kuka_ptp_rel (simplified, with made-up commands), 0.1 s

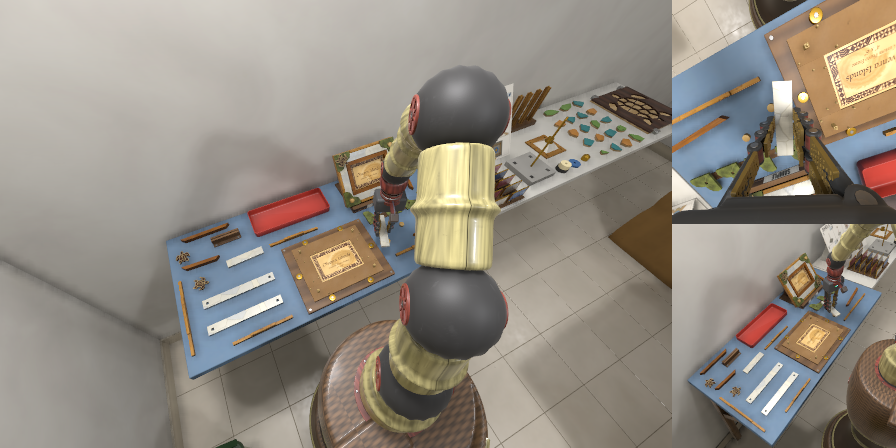R joints 35 11 35 102 -1 31 -6, 437 -281 82, 0 -1 -100, 46 89 -1, 27. Torso joints 264. Base. Camera 39 150 896, 50 -30 -81, -52 -86 0

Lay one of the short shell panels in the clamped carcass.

PTP_REL {A1 -1.88, A2 -0.19, A3 0.65, A4 1.05, A5 -0.07, A6 -1.25, A7 -3.39}
GRIP(0.0)
SET_torso({t1 4.6})
